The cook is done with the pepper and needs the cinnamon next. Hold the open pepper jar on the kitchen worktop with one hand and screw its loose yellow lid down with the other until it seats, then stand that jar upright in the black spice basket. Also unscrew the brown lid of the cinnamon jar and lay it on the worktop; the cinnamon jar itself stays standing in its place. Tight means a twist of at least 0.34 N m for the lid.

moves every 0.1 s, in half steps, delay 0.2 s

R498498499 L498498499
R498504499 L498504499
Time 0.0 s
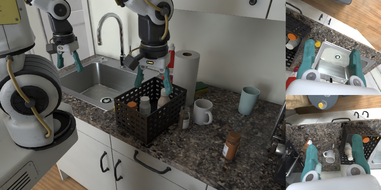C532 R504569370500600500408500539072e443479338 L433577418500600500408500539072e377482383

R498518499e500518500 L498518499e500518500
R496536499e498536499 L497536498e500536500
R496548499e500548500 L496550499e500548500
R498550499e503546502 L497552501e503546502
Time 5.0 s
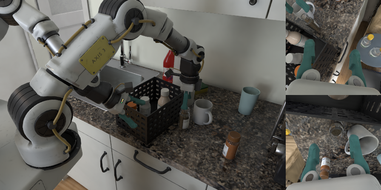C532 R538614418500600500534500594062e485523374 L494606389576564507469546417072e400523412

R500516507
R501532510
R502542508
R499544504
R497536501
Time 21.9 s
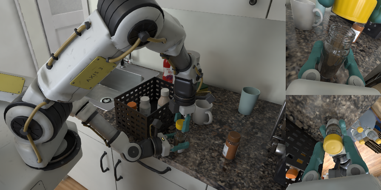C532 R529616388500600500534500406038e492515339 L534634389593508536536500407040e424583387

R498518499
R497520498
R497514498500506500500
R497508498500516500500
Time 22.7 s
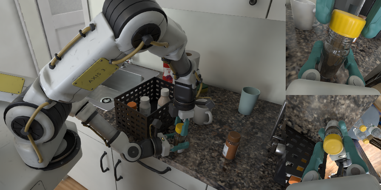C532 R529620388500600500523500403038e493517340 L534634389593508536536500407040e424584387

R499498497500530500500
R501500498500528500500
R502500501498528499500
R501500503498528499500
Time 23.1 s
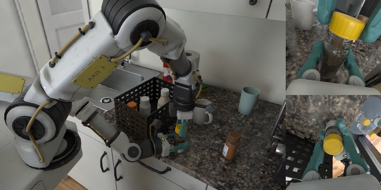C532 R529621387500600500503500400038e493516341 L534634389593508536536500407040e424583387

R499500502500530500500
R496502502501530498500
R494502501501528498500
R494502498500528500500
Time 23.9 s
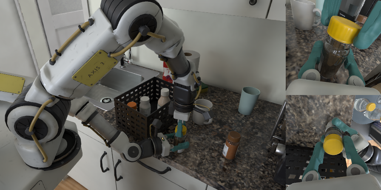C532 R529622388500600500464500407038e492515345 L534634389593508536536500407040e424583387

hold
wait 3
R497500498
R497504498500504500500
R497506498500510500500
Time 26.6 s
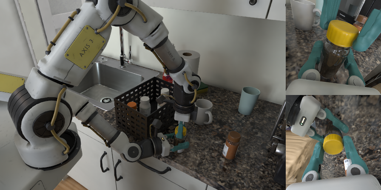C532 R529623388499600500537500593038e481514366 L534634389593508536536500407040e424584387

R498504499501614498500
R498502499500614500500
R498502499498616499500
R498502499498616499500
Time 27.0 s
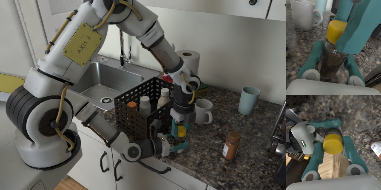C532 R529623388499600500591500540038e478515371 L534634389593508536536500407040e424584387

R498504499499600497500
R498502499499574497500
R498502499499552497500
R498502499501544498500
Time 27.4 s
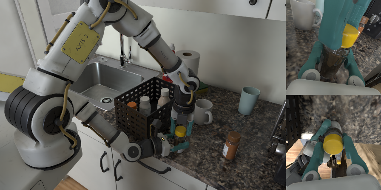C532 R529624388499600500595500470038e475516376 L534634389593508536536500407040e424584387

R498502499501542498500
R498502499500544500500
R497502498498538499500
R497504498500528500500
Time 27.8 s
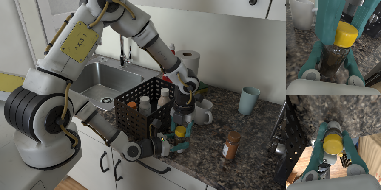C532 R530624388500600501583500444038e473517378 L534634389593509535535500406040e424583387

R495504497500520500500
R497504498499518502500
R498498499500498500500 L498498499500500500500
hold
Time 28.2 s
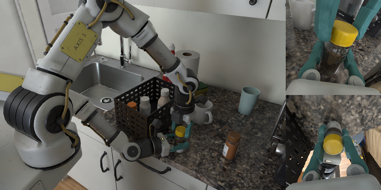C532 R530624388500600500573500431038e473518380 L534634389593509534535500406039e424583387

hold
hold
hold
R497498501500512500500
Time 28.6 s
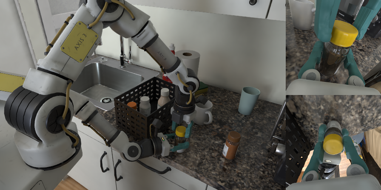C532 R530624388500600500574500433038e472518379 L534634389593509535535500406039e424583387

R497498501500522500500
R497498501501518498500
L496498499500496500533
hold
hold
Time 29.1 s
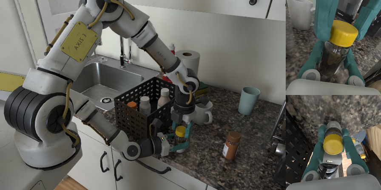C532 R530624388500600500569500427038e472518380 L534634389594509533533500406039e424583388

hold
R497498498500502500500
hold
R497496498 L496496499
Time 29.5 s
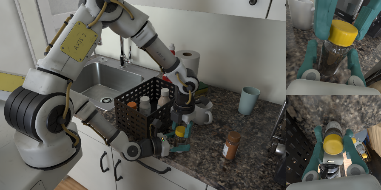C532 R530624388501600501567500426038e472518380 L534634389594509534534500406072e424583388

R498482499500498500500 L484494495
R497464501500494500500 L469492489
R493438503500486500500 L445488481
R490422505500478500500 L428486475
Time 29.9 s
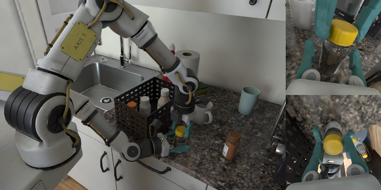C532 R530623388500600501567500426038e472518380 L533634389593509535535500406072e424582389

R486418510498468499500 L423484471
R483422515498460499500 L431486474
R482428517501458498500 L456492483
R482430517502460497500 L477496492
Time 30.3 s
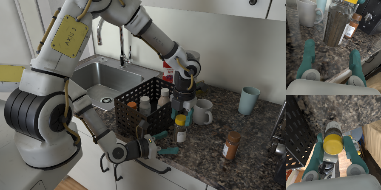C532 R528609389501600501577500436038e466511375 L521632384593509535535500406072e422575398

R481436518504460493500
R479440522505460489500
R476446525505460489500
R474450529505462489500
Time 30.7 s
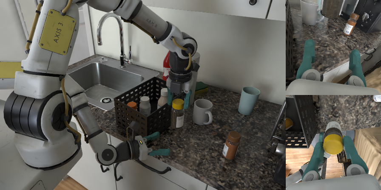C532 R525596393503600502592498460038e460504368 L515631382593509535535500406072e422573401

R470458531504462491500
R466464533503460492500
R464472536502458494500
R463478538502458494500
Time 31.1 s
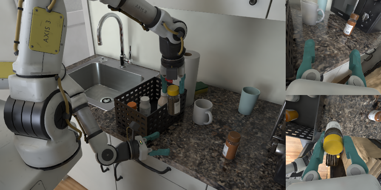C532 R521586398510599507599492485038e454499360 L515631382593509535535500406072e422573401

R462486540502460494500
R460492539499458494500
R459498540498458496500
R460502539497458498500
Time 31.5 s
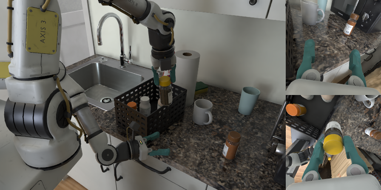C532 R514582406511599511598487514038e452498356 L515631382593509535535500406072e422573401

R460510539496460499500
R464518534494460501500
R471534526491460503500
R478548519490462505500
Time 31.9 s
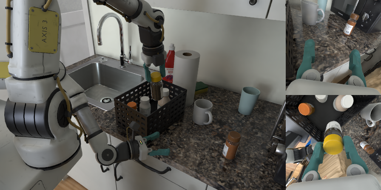C532 R507583414510599512590486542038e451498358 L515631382593509535535500406072e422573401

R486560510487462506500
R492570502486464507500
R494578498490466505500
R495586497495470504500
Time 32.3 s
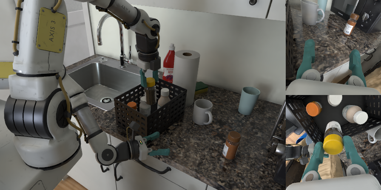C532 R503593418504600506575493565038e452502367 L515631382593509535535500406072e422573401

R497592498497478501500
R497594498500488500500 L497496498
R497576498500496500500
R497552498
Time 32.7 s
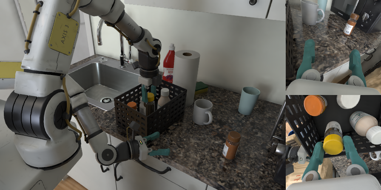C532 R502610418500600500560499580038e457509376 L515631382593509535535500406072e422573401

R498524499
R498508499501500498515
hold
hold
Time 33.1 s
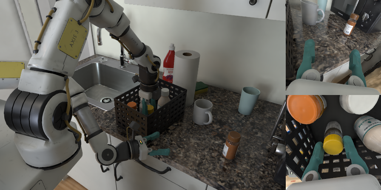C532 R502623419500600500559500581038e461514382 L515631382593509535535500406072e422573401

hold
hold
R497498498
R497498498
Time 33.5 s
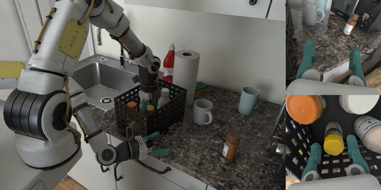C532 R502623419501600501559499581053e461514382 L515631382593509535535500406072e422573401

hold
hold
R498482499500500500509
R498460499500504500500
R499434497503512499500
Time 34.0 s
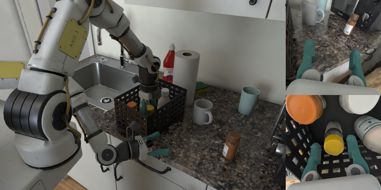C532 R502623418501600500559499581053e461514382 L515631382593509535535500406072e422573401

R503420492503522499500
R513424487504532498500
R524440482504538498500
R536462478506542499500
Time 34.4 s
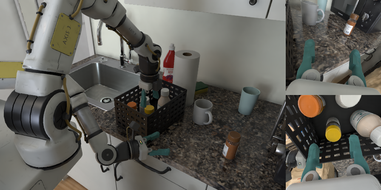C532 R503610418501600502567498574062e457509377 L515631382593509535535500406072e422573401

R546478473504542501500
R550490471504542501500
R551496469504542498500
R549498470504542498500
